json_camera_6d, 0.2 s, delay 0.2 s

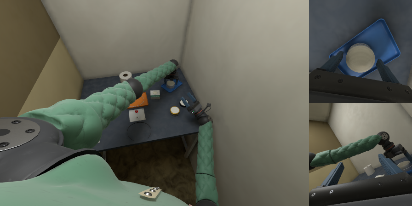R 215 -44 916, -60 -79 12, 59 -33 74, 96. L 148 -183 1229, 1 55 83, 100 5 -5, 92. Camera 870, 0 -64 -77
{"right": {"position": [0.215, -0.044, 0.916], "rotation": [0.544, -0.510, -0.666, 0.590, -0.332, 0.736], "gripper": 0.096}, "left": {"position": [0.148, -0.183, 1.229], "rotation": [0.067, -0.832, 0.550, 0.998, 0.049, -0.049], "gripper": 0.092}}

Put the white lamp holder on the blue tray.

{"right": {"position": [0.215, -0.044, 0.916], "rotation": [0.543, -0.511, -0.666, 0.590, -0.332, 0.736], "gripper": 0.096}, "left": {"position": [0.148, -0.187, 1.221], "rotation": [0.067, -0.833, 0.549, 0.998, 0.048, -0.048], "gripper": 0.092}}
